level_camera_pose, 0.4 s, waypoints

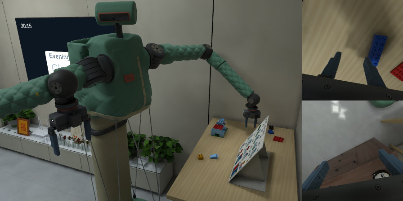R -275 432 761, 0 100 0, 65 0 76, 110. L 702 888 1743, -1 100 0, 99 1 -17, 50. Base. Camera 970, -1 35 94, 100 4 0
R431608440500600500565500576110 L675722686499600500599501483050 B500500500

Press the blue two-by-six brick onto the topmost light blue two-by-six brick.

R432608440500600500565500576110 L692729685500600500599500489050
